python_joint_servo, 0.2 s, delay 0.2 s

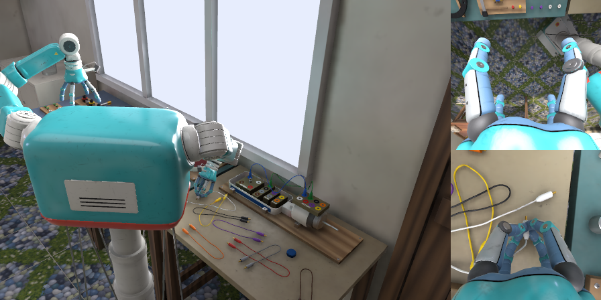R joints 51 20 -60 31 96 -90 -1, 422 -198 25, -53 37 -76, 85 29 -45, 3, tips 0 -2 119, 6 0 121, 0 14 120, -12 0 120. L joints 78 62 -41 108 -77 115 -24, 407 260 473, 0 0 -100, 0 -100 0, 126, tips 0 73 123, 73 0 123, 0 -73 123, -73 0 123. Torso joints 569. Base. Camera -930 -368 1046, 86 4 -50, 5 -100 2
right.servo_j([0.890, 0.354, -1.051, 0.533, 1.677, -1.566, -0.020])
right.gripper.move(0.003)
right.move_thumb(0.000, -0.002, 0.119)
right.move_index(0.006, 0.000, 0.121)
right.move_middle(0.000, 0.014, 0.120)
right.move_ring(-0.012, 0.000, 0.120)
left.servo_j([1.370, 1.086, -0.721, 1.885, -1.336, 2.011, -0.419])
left.gripper.move(0.126)
left.move_thumb(0.000, 0.073, 0.123)
left.move_index(0.073, 0.000, 0.123)
left.move_middle(0.000, -0.073, 0.123)
left.move_ring(-0.073, 0.000, 0.123)
torso.move(0.569)
base.move(0.000, 0.000, 0.000)

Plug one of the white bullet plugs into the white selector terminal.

right.servo_j([0.846, 0.670, -1.080, 1.117, 1.645, -1.467, 0.252])
right.gripper.move(0.000)
right.move_thumb(0.000, 0.015, 0.106)
right.move_index(-0.023, 0.000, 0.095)
right.move_middle(0.000, -0.014, 0.099)
right.move_ring(0.014, 0.001, 0.101)
left.servo_j([1.370, 1.085, -0.722, 1.886, -1.336, 2.011, -0.417])
